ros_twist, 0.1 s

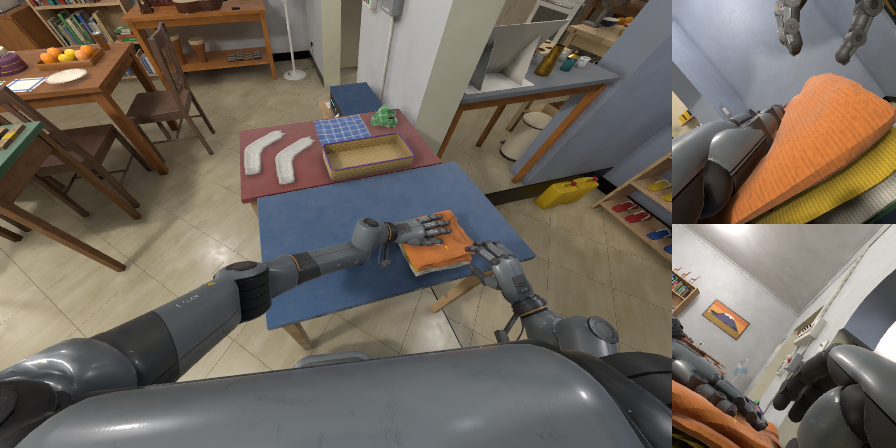R 353 -402 101, 77 17 -61, 61 10 79, 38, tips 17 20 124, 26 74 125, 6 74 124, -15 74 121. L 463 -315 10, 9 -49 -86, -15 85 -50, 28, tips 58 -103 74, 33 -143 96, 6 -153 102, -22 -145 97. Camera 122 -7 648, 57 -6 -82, -10 -99 0

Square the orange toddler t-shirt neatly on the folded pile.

right_twist: {linear: {x: 0.045, y: -0.006, z: 0.005}, angular: {x: 0.03, y: -0.03, z: -0.04}}
right_gripper: {position: 0.038}
right_thumb: {thumb_x: 0.000, thumb_y: 0.000, thumb_z: 0.000}
right_index: {index_x: 0.000, index_y: 0.000, index_z: 0.000}
right_middle: {middle_x: 0.000, middle_y: 0.000, middle_z: 0.000}
right_ring: {ring_x: 0.000, ring_y: 0.000, ring_z: 0.000}
left_twist: {linear: {x: 0.000, y: 0.000, z: 0.000}, angular: {x: 0.00, y: 0.00, z: 0.00}}
left_gripper: {position: 0.028}
left_thumb: {thumb_x: 0.000, thumb_y: 0.000, thumb_z: 0.000}
left_index: {index_x: 0.000, index_y: 0.000, index_z: 0.000}
left_middle: {middle_x: 0.000, middle_y: 0.000, middle_z: 0.000}
left_ring: {ring_x: 0.000, ring_y: 0.000, ring_z: 0.000}
